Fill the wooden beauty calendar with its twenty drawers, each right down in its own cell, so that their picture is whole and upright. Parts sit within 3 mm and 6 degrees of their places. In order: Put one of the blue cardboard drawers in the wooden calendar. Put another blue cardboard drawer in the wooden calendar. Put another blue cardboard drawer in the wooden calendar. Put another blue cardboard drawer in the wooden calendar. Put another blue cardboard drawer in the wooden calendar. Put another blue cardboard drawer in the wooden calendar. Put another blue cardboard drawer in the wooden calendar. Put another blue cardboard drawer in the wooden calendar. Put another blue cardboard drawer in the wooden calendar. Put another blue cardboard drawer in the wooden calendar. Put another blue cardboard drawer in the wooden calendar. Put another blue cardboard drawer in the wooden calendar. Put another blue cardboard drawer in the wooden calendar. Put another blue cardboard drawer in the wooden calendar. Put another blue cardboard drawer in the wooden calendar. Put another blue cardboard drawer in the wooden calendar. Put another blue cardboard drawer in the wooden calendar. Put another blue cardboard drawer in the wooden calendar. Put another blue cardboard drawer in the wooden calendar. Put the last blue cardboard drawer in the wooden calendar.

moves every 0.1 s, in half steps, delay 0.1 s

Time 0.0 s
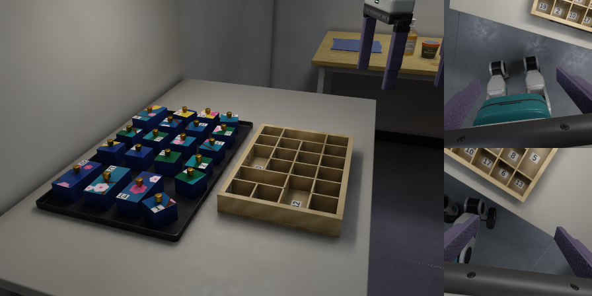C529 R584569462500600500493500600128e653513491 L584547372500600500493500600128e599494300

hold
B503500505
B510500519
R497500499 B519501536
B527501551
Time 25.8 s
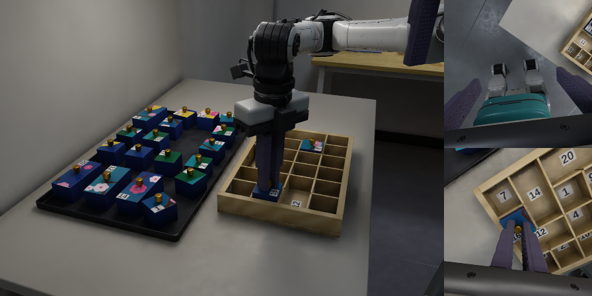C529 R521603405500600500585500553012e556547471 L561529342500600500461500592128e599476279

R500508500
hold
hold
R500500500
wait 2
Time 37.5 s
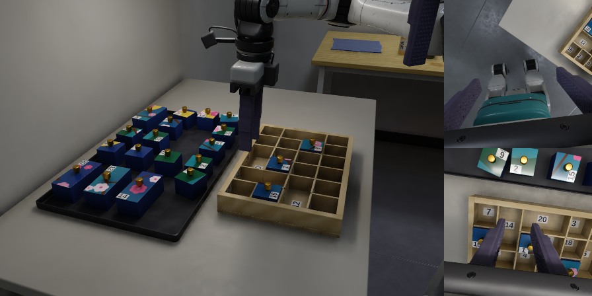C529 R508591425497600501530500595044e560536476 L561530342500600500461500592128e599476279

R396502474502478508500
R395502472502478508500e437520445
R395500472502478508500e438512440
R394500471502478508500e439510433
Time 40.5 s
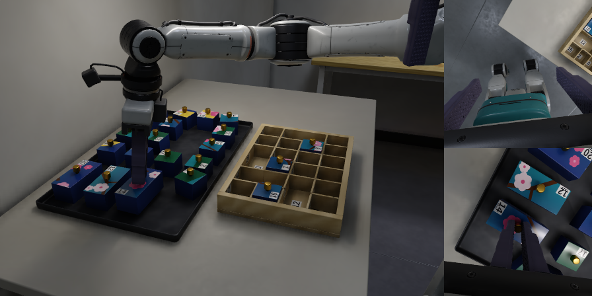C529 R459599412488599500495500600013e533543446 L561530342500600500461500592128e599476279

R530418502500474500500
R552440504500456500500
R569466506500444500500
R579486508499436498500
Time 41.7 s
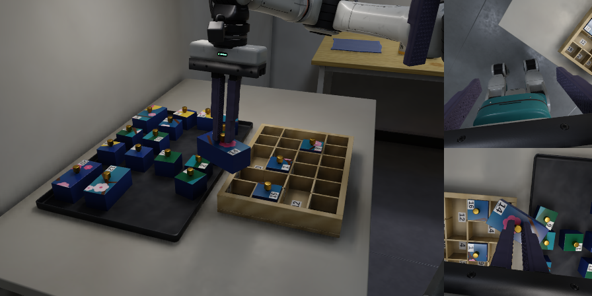C529 R505583417496599488404499528013e562534477 L561530342500600500461500592128e598476278

R571522514501450497500
R551538511499464498500
R529544507499480498500
R511538503
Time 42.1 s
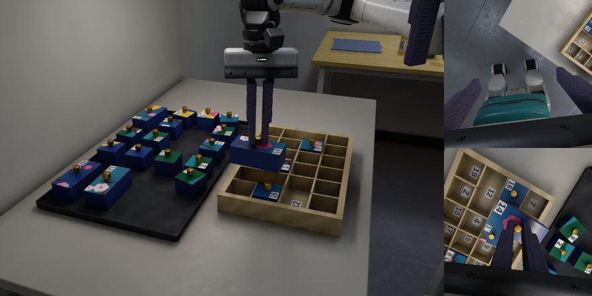C529 R519589420501599487400500495013e571530482 L561530342500600500461500592128e598476278

R500524500
hold
hold
hold
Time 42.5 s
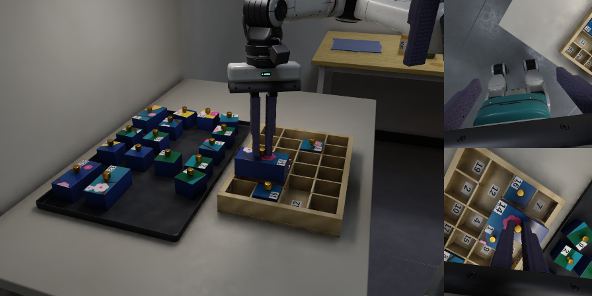C529 R519593420501599487400500494013e571530482 L561529342500600500461500592128e599476278

R500502500
R498506501501500502500
R499510503
R501510502
R501510502500498500500
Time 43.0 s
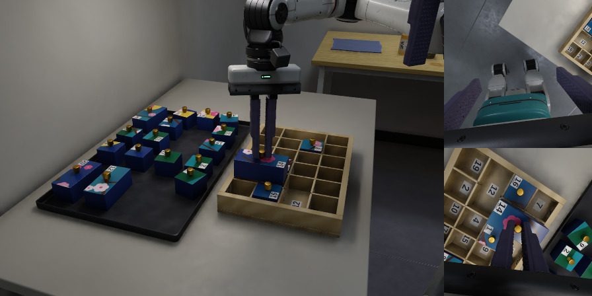C529 R519595420500599488400500494013e572530482 L561529342500600500461500592128e599476279

R500510500
R500512500
R500512500
R500510500
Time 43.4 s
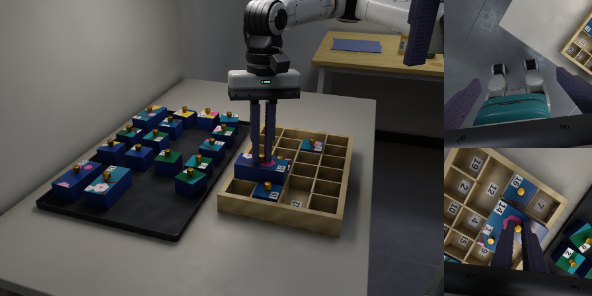C529 R519597420501599488400500493013e572530482 L561530342500600500461500592128e599476279

R500510500
R500510500
R500510500
R500510500
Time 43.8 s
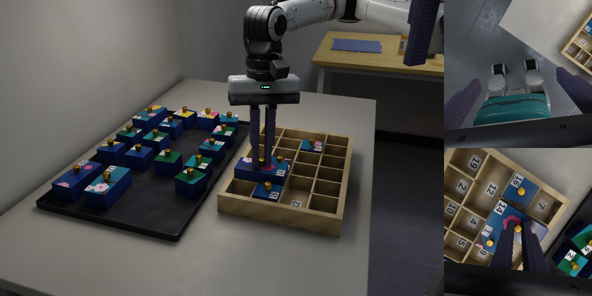C529 R519600420501599488400500493013e572530482 L561530342500600500461500592128e599476279

R500512500
R500512500
R500510500
R500510500
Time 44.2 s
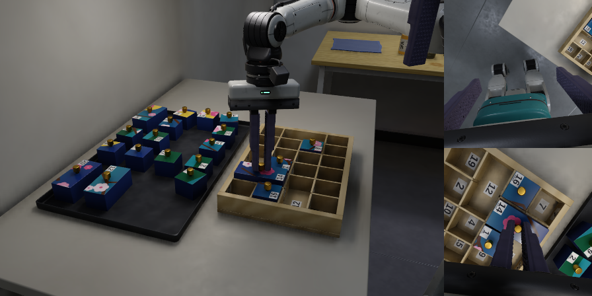C529 R519602420501599488400500493013e572530482 L561530342500600500461500592128e599476279

R500510500
R500508500
hold
hold
R500502500500500500519
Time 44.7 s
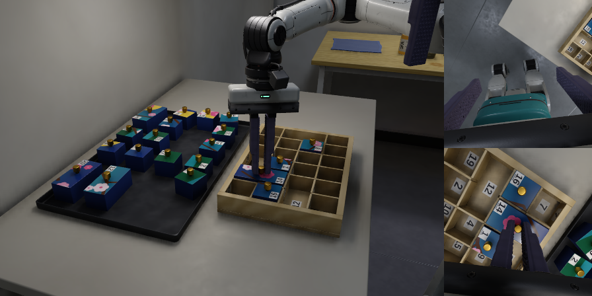C529 R519604420501599488400500493013e572530482 L561529342500600500461500592128e599476279

hold
hold
hold
R500502500
hold
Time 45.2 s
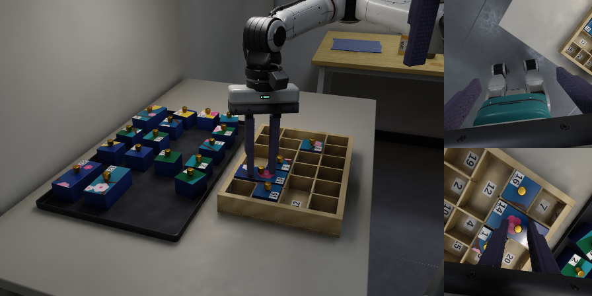C529 R519604420501599488400500493032e572530482 L561530342500600500461500592128e599476278

R500490500
R500474500
R498456508500504500500
R491442521500508500500
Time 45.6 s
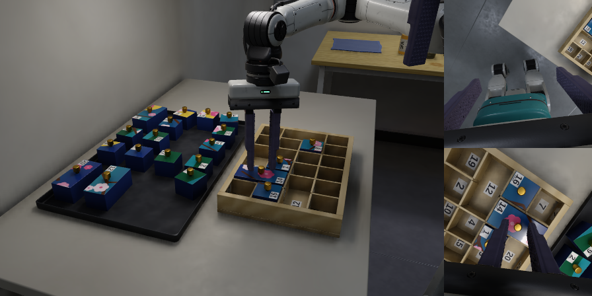C529 R519599421500599488400500494032e572530482 L561530342500600500461500592128e599476279

R481448544502514499512
R471468572502522499500e526494511
R465484591500530500500
R463494597500532500500
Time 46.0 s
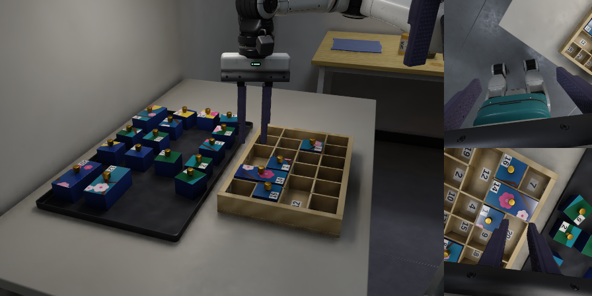C529 R513591435499599488400500510039e578528484 L561530342500600500461500592128e599476279

R463500597500532500500
R463500597501530502500
R463500597501530502500
R463500597503532501500
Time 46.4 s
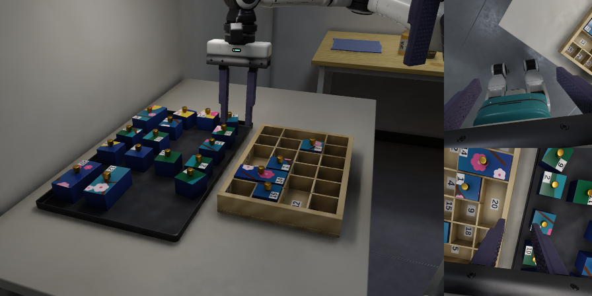C529 R506590456496599488405500533044e581526485 L561529342500600500461500592128e599476279

R461500598502532499500
R461500598500530500500
R464500598501530502500
R464500598503530501500
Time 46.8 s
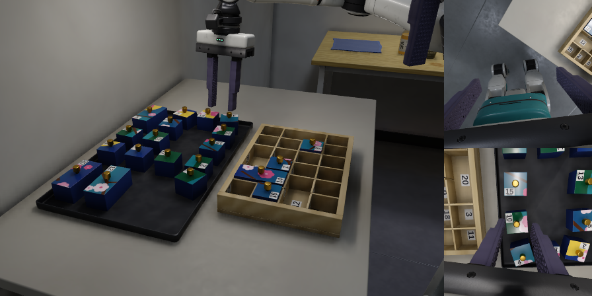C529 R498590478494599489416501554044e577527484 L561529342500600500461500592128e599476279

R465504596503530501500
R465512591503528501500
R473522573503522501500
R484530542503514501500
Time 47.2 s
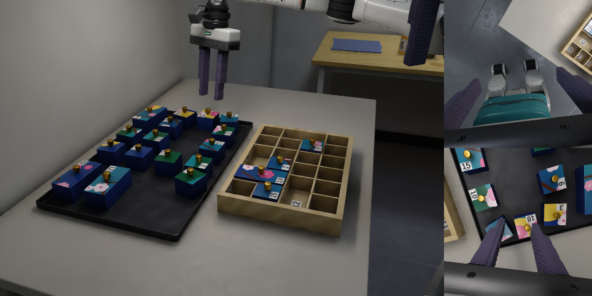C529 R491593497492599491428501570044e568532480 L561530342500600500461500592128e599476279

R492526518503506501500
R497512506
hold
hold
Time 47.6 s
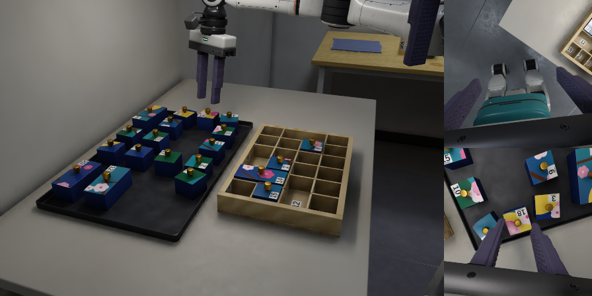C529 R490596499491599492430500572044e567533480 L561529342500600500461500592128e599476279

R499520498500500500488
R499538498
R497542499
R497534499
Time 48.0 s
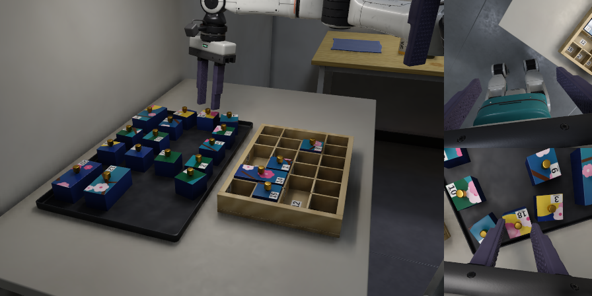C529 R490603499492599492430500572044e566533479 L561530342500600500461500592128e599476279

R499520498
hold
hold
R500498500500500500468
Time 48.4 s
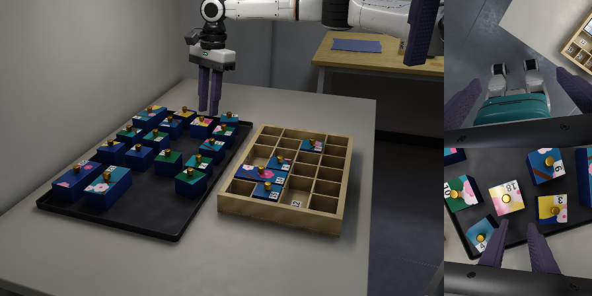C529 R490605499491599492430500572032e566534479 L561529342500600500461500592128e599476279

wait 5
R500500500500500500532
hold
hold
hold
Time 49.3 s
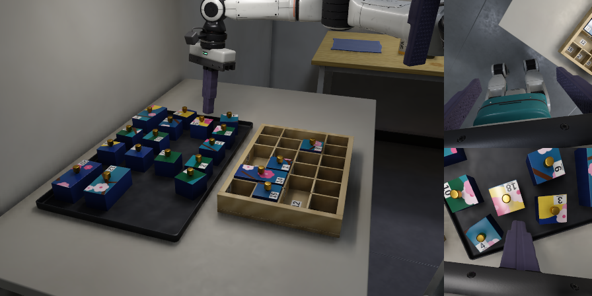C529 R490605499491599492430500572000e566534479 L561529342500600500461500592128e599476279

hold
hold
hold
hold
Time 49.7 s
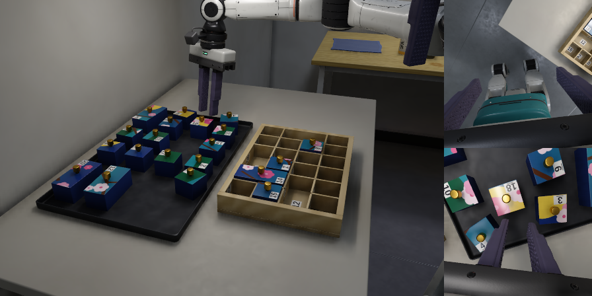C529 R490605499491599492430500572032e566534479 L561529342500600500461500592128e599476279

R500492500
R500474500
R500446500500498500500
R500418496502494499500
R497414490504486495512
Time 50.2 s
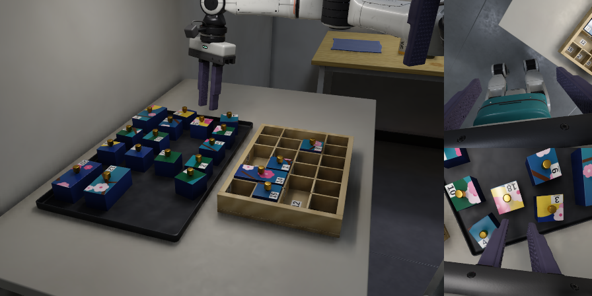C529 R490597499492599492429500571032e566533479 L561529342500600500461500592128e599476279

R494430485508474494500
R491456482510466493500
R489476483510464493500
R485488485510464493500e467500481
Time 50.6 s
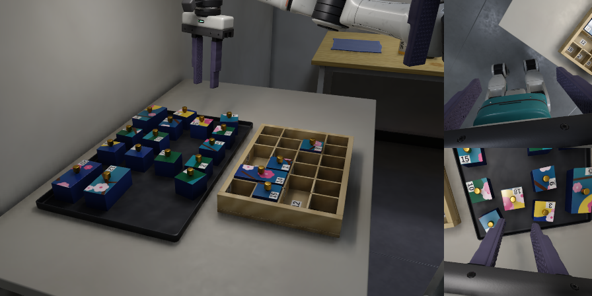C529 R488583496497600496417499555044e559534475 L561530342500600500461500592128e599476279

R480496488512464493500e472498481
R476500488513462495500
R474500489513464495500
R470500491512464496500
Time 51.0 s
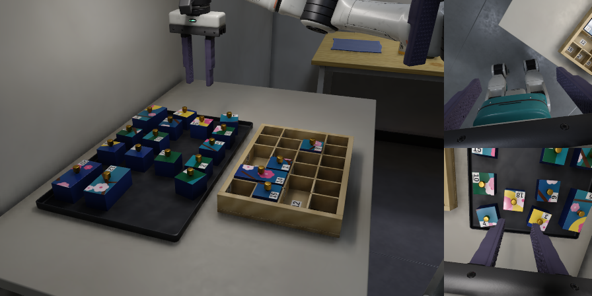C529 R484582493501600505405500530044e553534471 L561530342500600500461500592128e599476278

R465500494512464498500
R460500492513464500500
R457500491513464500500
R454500490513464500500
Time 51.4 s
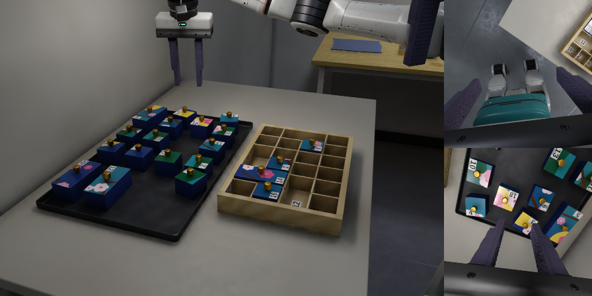C529 R476582491500599515400500503044e546534465 L561529342500600500461500592128e599476278

R451498490513466502500
R457498491511470503500
R468500495508478502500
R479500495505488502500
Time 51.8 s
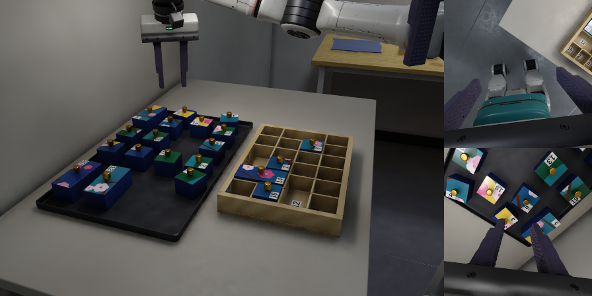C529 R467582489495597522402500479044e541534460 L561529342500600500461500592128e599476278

hold
hold
hold
R507494496496508500500
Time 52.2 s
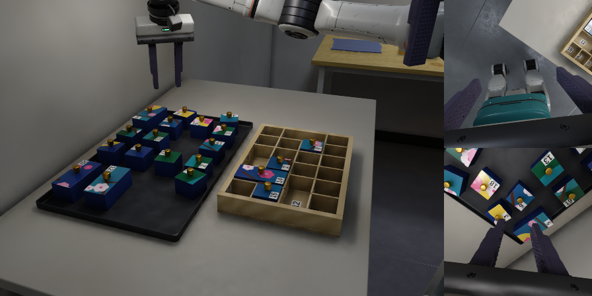C529 R465582489494597524403500476044e541534459 L561529342500600500461500592128e599476278

R515490490490518498500
R525492480486532499500
R529498469481546499500
R526500464477556499500
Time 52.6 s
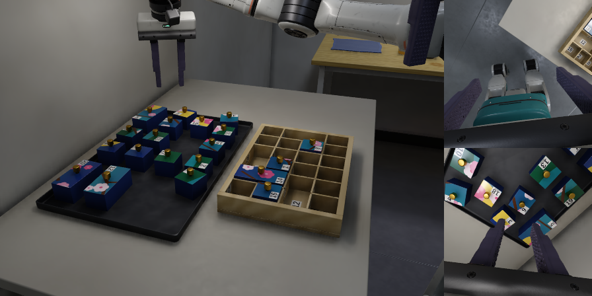C529 R469580485498599517400499494044e541533460 L561530342500600500461500592128e598476278

R519502458473562501500
R505502459475562504500
R492500464477562508500
R478498471476564510500e510500510
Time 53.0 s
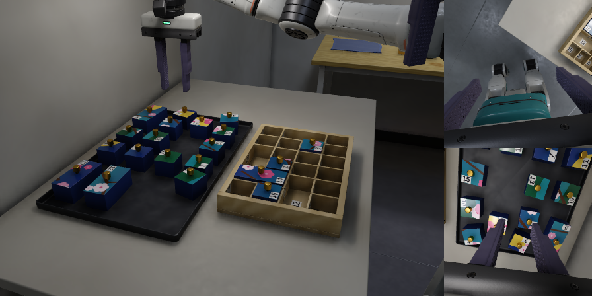C529 R471581477499600499408500538044e542534460 L561529342500600500461500592128e598476278

R469500480478564514500
R460498492480562518500
R453498505481562519500
R446498522484562520500
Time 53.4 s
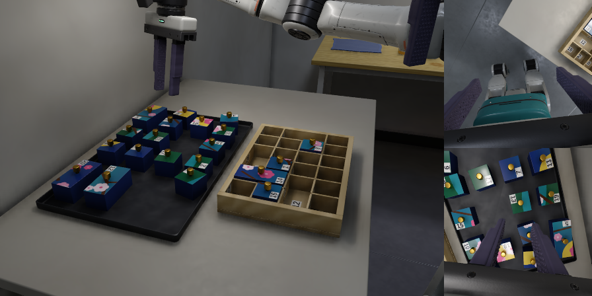C529 R464580474484598487436500577044e545535463 L561529342500600500461500592128e599476279

R446498538487562523500
R449498557491562525500
R456498575494562526500
R467506588496556522500
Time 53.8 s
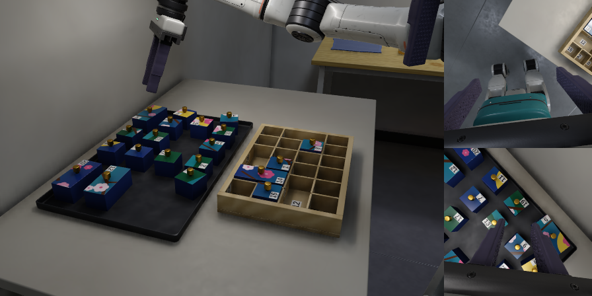C529 R453580483461592491478500597044e548537467 L561529342500600500461500592128e599476279

R479518593499548519500
R492546574500532513500
R503568548500518509500
R503564523
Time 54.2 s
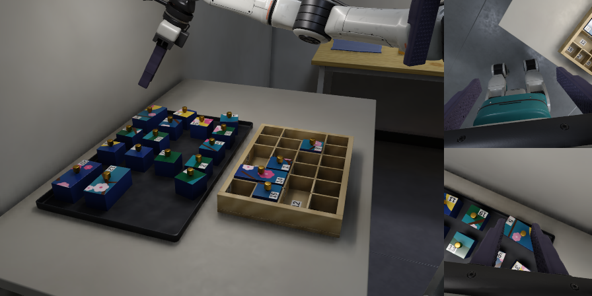C529 R449587500450586503508501600044e553540470 L561529342500600500461500592128e599476278

R502546508501502502500
R500524500
R500508500
hold
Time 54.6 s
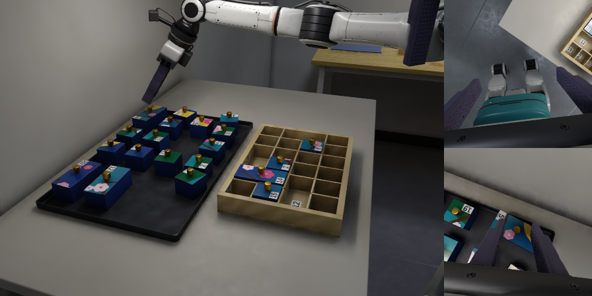C529 R450596502448585505510501599044e554542471 L561529342500600500461500592128e599476279

hold
R502518499502500499488
R501536497
R499542498
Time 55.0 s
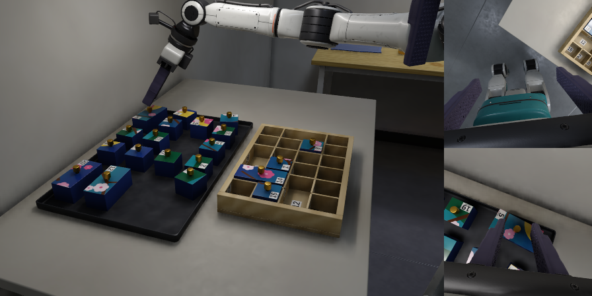C529 R450598502449586505510500599044e554543471 L561529342500600500461500592128e599476279

R500536500
R500520500
hold
hold
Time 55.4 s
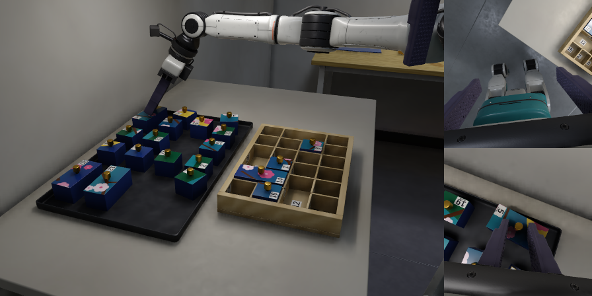C529 R450604502449586505510500599032e554545471 L561529342500600500461500592128e599476279

R500500500501500497468
hold
R500500500500500500500
hold
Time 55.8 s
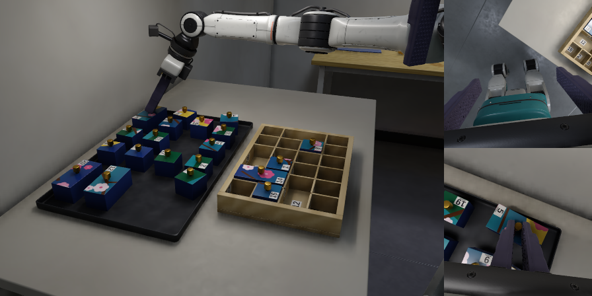C529 R450604502449586506510500599013e553545470 L561530342500600500461500592128e599476279

hold
hold
R500484500
R500462500
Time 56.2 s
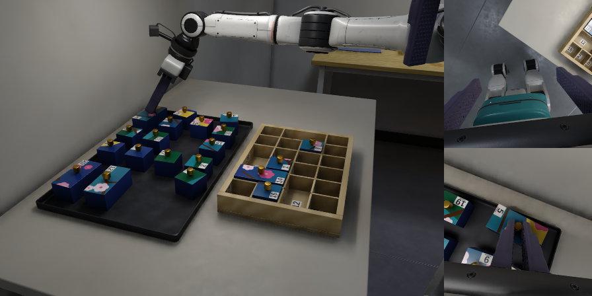C529 R450603502449586506510500599013e554545470 L561530342500600500461500592128e599476279

R504434498499498503500
R508416494499494503500
R526420477500480500500
R548438458500464500500
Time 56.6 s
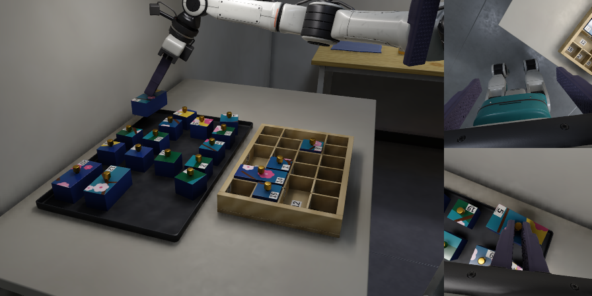C529 R452587500448586502504500600013e557539474 L561530342500600500461500592128e599476279

R570462444500450500500
R588482435499442498500e589424543
R599494431499440498500e587428531
R607500436497442499500e579438521
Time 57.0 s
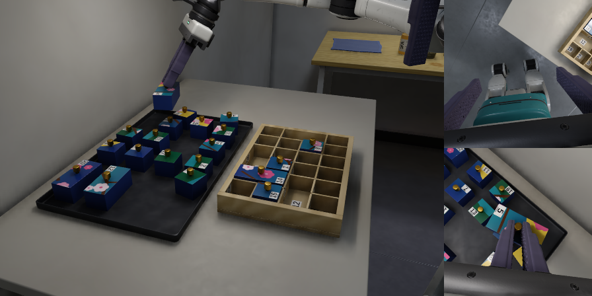C529 R470582487451586483465499594013e576525483 L561529342500600500461500592128e599476279

R609502442497442499500e573452513
R612502447499444498500e571468510
R617502451499444498500e569478506
R621502456499444498500
